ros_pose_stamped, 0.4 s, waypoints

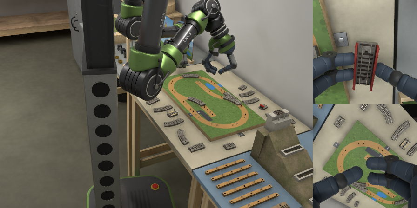R 305 -120 1127, 0 0 -100, -87 50 0, 5, tips 0 -11 129, 12 10 131, -12 10 131. L 311 412 892, 0 0 -100, -6 100 0, 22, tips 0 20 129, 12 -19 130, -12 -19 130. Base. Camera -113 -1082 1663, 17 82 -55, 98 -17 4
right_pose: {position: {x: 0.3045, y: -0.1197, z: 1.1275}, orientation: {x: -0.502, y: 0.865, z: -0.001, w: 0.002}}
right_gripper: {position: 0.0045}
right_thumb: {thumb_x: 0.0000, thumb_y: -0.0115, thumb_z: 0.1293}
right_index: {index_x: 0.0115, index_y: 0.0101, index_z: 0.1306}
right_middle: {middle_x: -0.0115, middle_y: 0.0101, middle_z: 0.1306}
left_pose: {position: {x: 0.3109, y: 0.4119, z: 0.8918}, orientation: {x: 0.032, y: -0.999, z: -0.001, w: 0.001}}
left_gripper: {position: 0.0218}
left_thumb: {thumb_x: 0.0000, thumb_y: 0.0195, thumb_z: 0.1292}
left_index: {index_x: 0.0115, index_y: -0.0193, index_z: 0.1304}
left_middle: {middle_x: -0.0115, middle_y: -0.0194, middle_z: 0.1303}
base: {forward: 0.0000, left: 0.0000, turn_left: 0.000}

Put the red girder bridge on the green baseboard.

right_pose: {position: {x: 0.3044, y: -0.1199, z: 1.1275}, orientation: {x: -0.502, y: 0.865, z: -0.001, w: 0.002}}
right_thumb: {thumb_x: 0.0000, thumb_y: -0.0120, thumb_z: 0.1292}
right_index: {index_x: 0.0115, index_y: 0.0105, index_z: 0.1305}
right_middle: {middle_x: -0.0115, middle_y: 0.0105, middle_z: 0.1305}
left_pose: {position: {x: 0.3668, y: 0.3361, z: 0.9090}, orientation: {x: -0.228, y: -0.974, z: -0.002, w: 0.001}}
left_gripper: {position: 0.0070}
left_thumb: {thumb_x: 0.0000, thumb_y: 0.0156, thumb_z: 0.1274}
left_index: {index_x: 0.0115, index_y: -0.0154, index_z: 0.1291}
left_middle: {middle_x: -0.0115, middle_y: -0.0164, middle_z: 0.1291}
base: {forward: 0.0001, left: 0.0000, turn_left: 0.000}
